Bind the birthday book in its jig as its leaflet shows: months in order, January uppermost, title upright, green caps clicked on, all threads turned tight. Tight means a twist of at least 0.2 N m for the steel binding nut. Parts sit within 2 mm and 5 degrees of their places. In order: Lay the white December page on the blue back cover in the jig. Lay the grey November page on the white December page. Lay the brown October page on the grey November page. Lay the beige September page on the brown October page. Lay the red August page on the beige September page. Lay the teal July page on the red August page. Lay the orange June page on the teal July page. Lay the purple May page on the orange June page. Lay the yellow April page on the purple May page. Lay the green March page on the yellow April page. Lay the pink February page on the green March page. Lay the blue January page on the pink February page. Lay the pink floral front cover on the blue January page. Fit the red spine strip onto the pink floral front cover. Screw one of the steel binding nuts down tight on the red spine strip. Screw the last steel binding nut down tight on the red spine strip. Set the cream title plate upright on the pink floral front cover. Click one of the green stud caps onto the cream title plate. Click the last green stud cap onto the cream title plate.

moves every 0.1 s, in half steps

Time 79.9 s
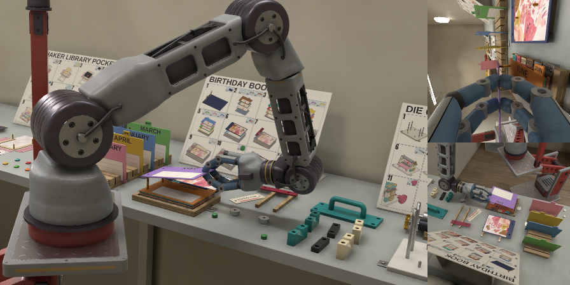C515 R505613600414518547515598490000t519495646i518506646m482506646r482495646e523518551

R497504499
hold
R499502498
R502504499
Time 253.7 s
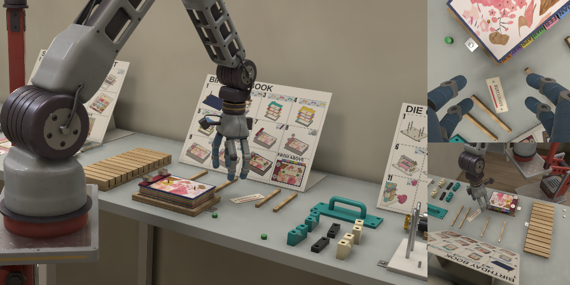C515 R519614607500600500459500591078t518450647i518544647m482544647r482456647e472483561

R560538510499458498500t500508500i500488500m500488500r500512500
R543544507500472500500t500508500i500488500m500488500r500512500
R522530504502486499500t500509500i500488500m500488500r500512500
Rt500509500i500488500m500488500r500512500
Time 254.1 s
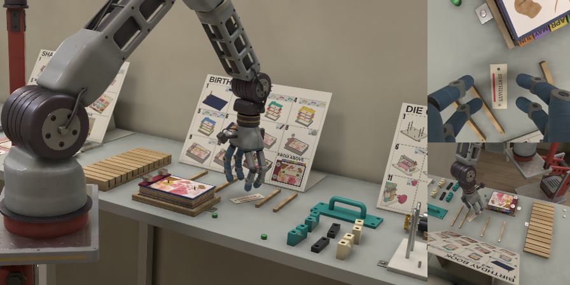C515 R527621609500600500443500582054t518460647i518530647m482531647r482470647e480490565

Rt500509500i500489500m500488500r500512500
Rt500510500i500495500m500494500r500505500
Rt500511500i500496500m500495500r500504500
Rt500511500r500502500
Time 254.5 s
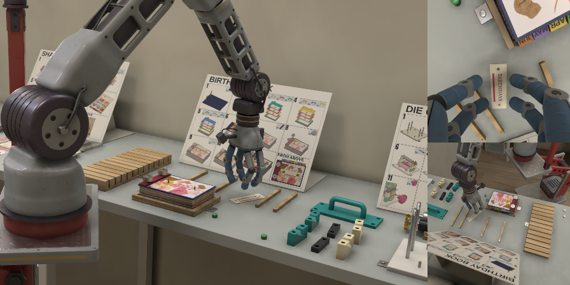C515 R526621609500600500443500582034t518473647i518522647m482522647r482478647e479490565

Rt500504499i500493498m500492498r500507498
Rt500513495i500477491m500478491r500522491
Rt500502500i500500501m500501500r500500501
Rt500505499i500496499m500497499r500504499
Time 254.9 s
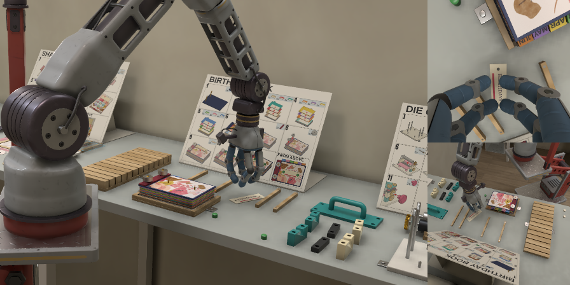C515 R526621609500600500443500582014t518481645i518511644m482511644r482489644e479490565

R500504500t500497502i500512504m500512504r500488504
R500524500t500499501
R502542499
R502546499t500499501r500497501
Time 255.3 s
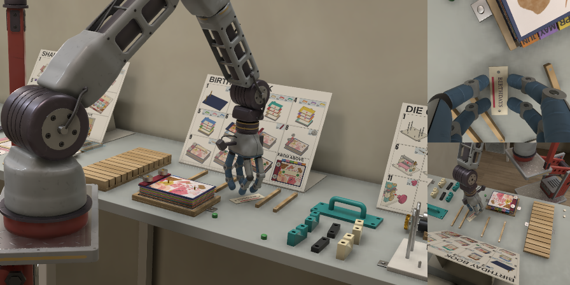C515 R527627609500600500443500582024t518480646i518520646m482520646r482480646e481492566

R500538500
R500530500
R500522500
R500510500
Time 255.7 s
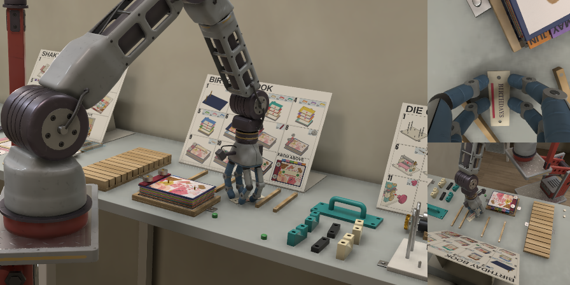C515 R527632609500600500443500582025t518480646i518520646m482520646r482480646e484496568

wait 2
Rt500502500i500499500m500499500r500502500
Rt500505500i500496500m500496500r500505500
hold
Rt500505500i500496500m500496500r500505500
Rt500504500i500495500m500496500r500505500
Rt500502499i500498499m500498499r500503499
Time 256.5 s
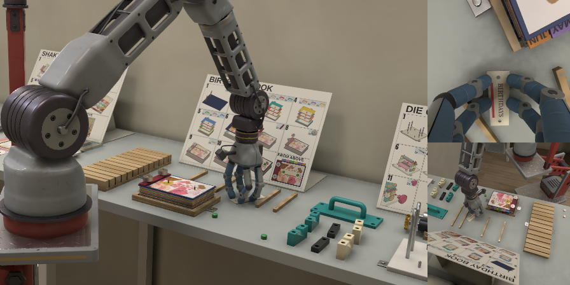C515 R527632609500600500443500582017t518485647i518518647m482517647r482482647e484496568

Rt500515493i500479491m500479491r500522490
Rt500525487i500465480m500465480r500537479
Rt500530482i500457472m500457472r500544471
Rt500531482i500456471m500456471r500545470
hold
R499498498t500531481m500456470
R497486499498502501500
R492452498498504501500
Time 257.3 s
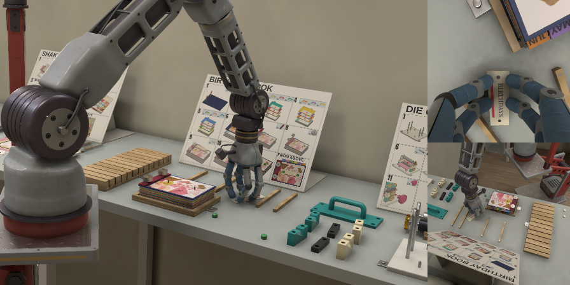C515 R527631608500600500443500582016t518485646i518517646m482517646r482483647e483495568

R482424498500510500500
R466414492500520500500
R453428488500534500500
R436452483500554500500
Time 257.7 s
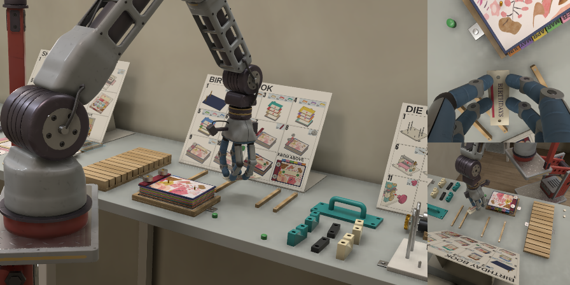C515 R520615607500600500457500590016t518486646i518517646m482517646r482483647e473484562

R420478482501570502500
R409492479501580502500
R407498476499584503500
R412506477499578503500
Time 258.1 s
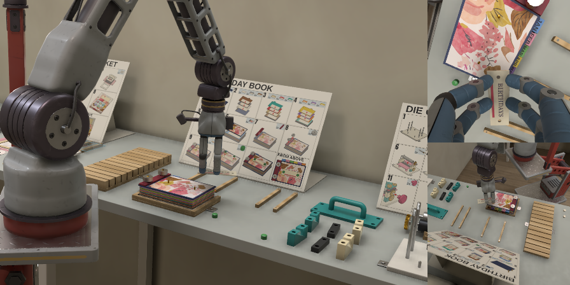C515 R504612603501600500503500600016t518486646i518517646m482517646r482483647e463476557

R423514482500566500500
R439522485500550500500
R457528490499534503500
R479520495499516503500
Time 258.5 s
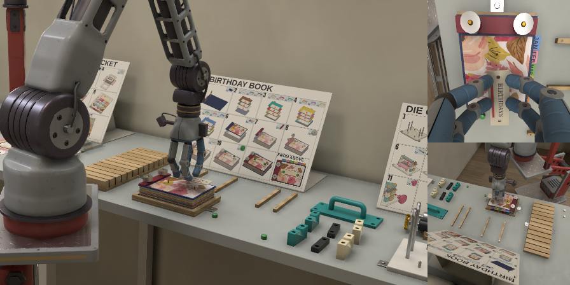C515 R488616599500600500548500588016t518486646i518517646m482517646r482483647e458475558

R492508498
hold
hold
R485502510
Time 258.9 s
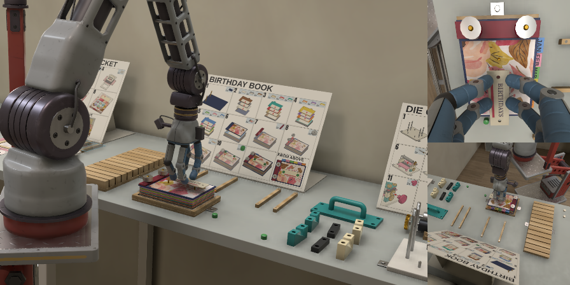C515 R487617599500600500549500587016t518486646i518517646m482517646r482483647e458475559

R472504519
R473506518
R483508511
R492510506
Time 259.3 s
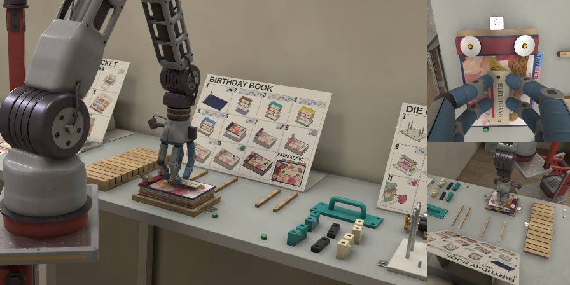C515 R482618602500600500549500587016t518486646i518517646m482517646r482483647e456476561

R498510501
R500512500
R500514500
hold
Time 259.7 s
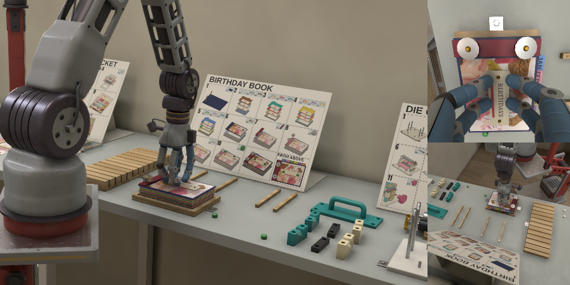C515 R482621603500600500549500587016t518486646i518517646m482517646r482483647e457477563

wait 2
Rt500528484i500459474m500459474r500542473
Rt500516492i500474487m500474487r500526487
Rt500500499i500495498m500495498r500505498
Rt500494501i500503500m500503500r500497500
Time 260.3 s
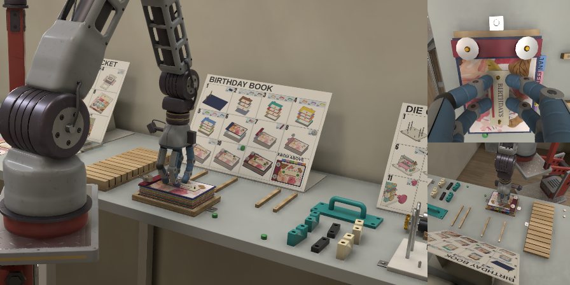C515 R482621603500600500549500587016t518485646i518517646m482517646r482482647e457477563

Rt500493501i500504500m500504500r500496500
Ri500505501m500505501
Rt500498500m500503500r500498500
Ri500501500m500501500
R500498500
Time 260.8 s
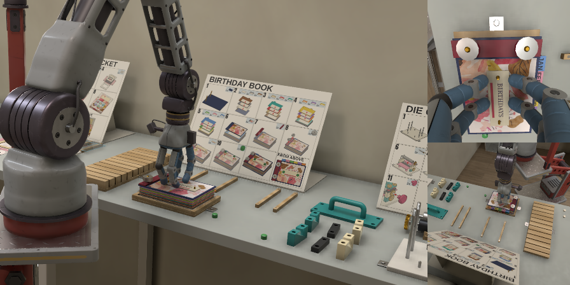C515 R482621603500600500549500587026t518479647i518521647m482521647r482479647e457477563

R500490500
R500476500
R500460500
R500462500
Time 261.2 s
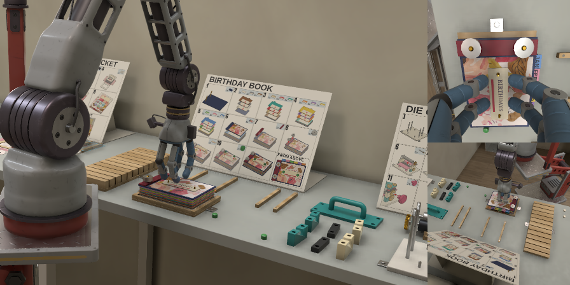C515 R482616603500600500549500587026t518479646i518521646m482521646r482479646e455475560

R500480500
hold
R500500500
hold
Rt500498501i500502501m500502501r500498501
Rt500485504i500515504m500515504r500485504
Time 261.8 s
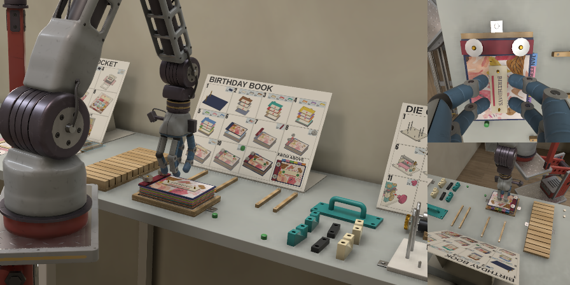C515 R482614603500600500549500587028t518478647i518522647m482522647r482478647e454473558

Rt500466504i500534504m500534504r500466504
Rt500457500i500545500m500545500r500454500
Rt500463496i500540496m500539496r500460496
hold
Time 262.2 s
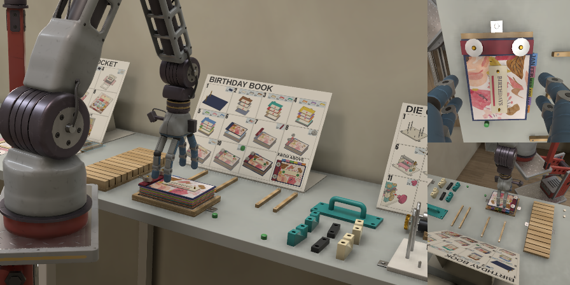C515 R482614603500600500549500587120t518432648i518568648m482567649r482432649e454473558

Rt500489497r500490497
Rt500496499m500504499
Ri500501500
hold
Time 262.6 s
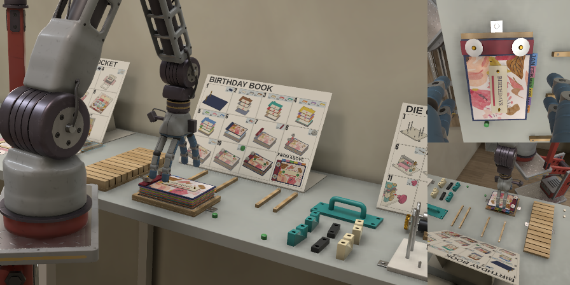C515 R482614603500600500549500587126t518426646i518574646m482574647r482427647e454473558

R518500483500502500500t500511500i500496500m500496500r500503500
R551504454500504500500t500514500i500492500m500492500r500507500
R575506432500506500500t500512500i500490500m500490500r500509500
R581508426500508500500t500508500i500490500m500490500r500510500
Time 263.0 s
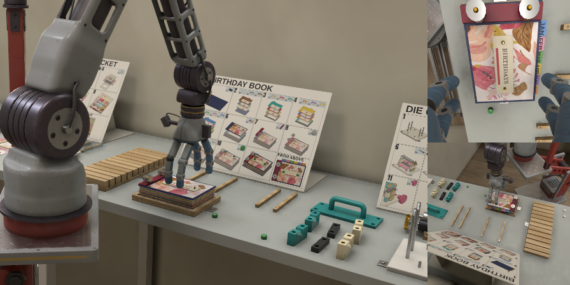C515 R491614594499600500551500586112t518439647i518567647m482566647r482433647e459473554

R577510429499508498500t500505500i500490500m500489500r500510500
R572514435499506498500t500505500i500489500m500489500r500511500
R563520443499504498500t500504500i500489500m500489500r500510500
R551526451499504498500t500505500i500489500m500489500r500510500
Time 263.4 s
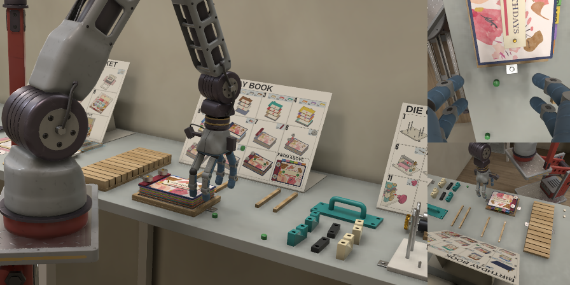C515 R507618579500600500556500583091t518446647i518552647m482552647r482447647e468475549

R540534463499504498500t500506500i500489498m500489498r500511499
R530540473t500507500i500489494m500489494r500511496
R519534482t500507500i500489489m500489489r500511491
R509516492t500508497i500489486m500489486r500510487
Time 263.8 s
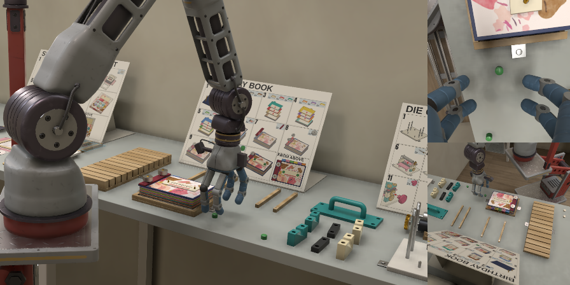C515 R513625574500600500557500582071t518453647i518539641m482539641r482460643e476479549

Rt500508493i500490489m500490489r500510487
Rt500508491i500490494m500490494r500510492
R498500501t500509488i500490498m500490498r500510496
Rt500509490i500489500m500490500r500510499
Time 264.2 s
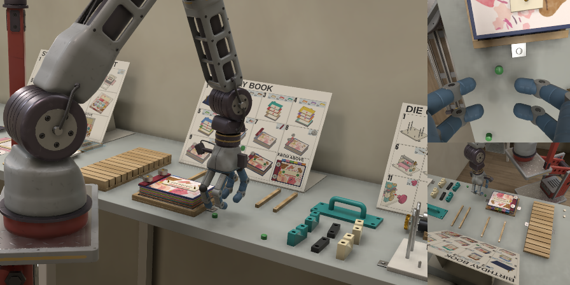C515 R513625574500600500557500582044t518466635i518525631m482525631r482474631e476480549

Rt500509494i500495500m500495500r500510500
Rt500507498i500495500m500495500r500505500
Rt500506499i500496500m500496500r500505500
Rt500506500
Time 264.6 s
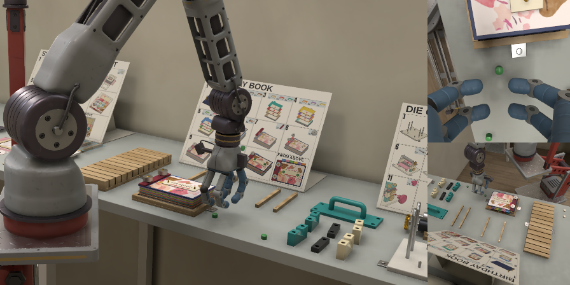C515 R513625574500600500557500582028t518475631i518519631m482519631r482481631e476480549

Rt500506500r500502500
Rt500506500
Rt500505500
Rt500503498i500494497m500494497r500506497
